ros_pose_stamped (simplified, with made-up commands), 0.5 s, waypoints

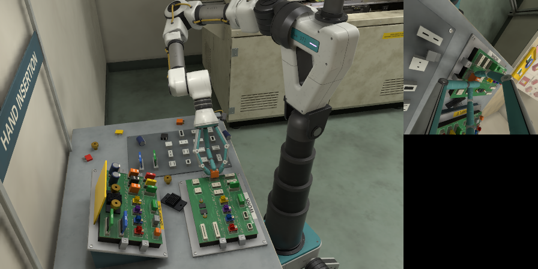R 330 -31 54, 14 60 -79, 20 76 62, 25, tips 0 19 186, 18 8 200, -17 8 199. Base. Camera 757 748 892, -35 -71 -61, -89 45 -1
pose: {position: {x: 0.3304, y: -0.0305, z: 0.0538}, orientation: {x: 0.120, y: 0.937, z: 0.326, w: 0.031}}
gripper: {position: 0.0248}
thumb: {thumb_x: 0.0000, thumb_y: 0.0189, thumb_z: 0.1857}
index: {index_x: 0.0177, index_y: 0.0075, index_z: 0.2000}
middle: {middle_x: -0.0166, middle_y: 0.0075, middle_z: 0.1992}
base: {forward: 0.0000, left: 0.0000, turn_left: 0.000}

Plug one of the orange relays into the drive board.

pose: {position: {x: 0.3305, y: -0.0302, z: 0.0469}, orientation: {x: 0.120, y: 0.937, z: 0.326, w: 0.031}}
gripper: {position: 0.0099}
thumb: {thumb_x: 0.0000, thumb_y: 0.0192, thumb_z: 0.1862}
index: {index_x: 0.0065, index_y: 0.0060, index_z: 0.1972}
middle: {middle_x: -0.0065, middle_y: 0.0059, middle_z: 0.1965}
base: {forward: -0.0001, left: 0.0000, turn_left: 0.000}
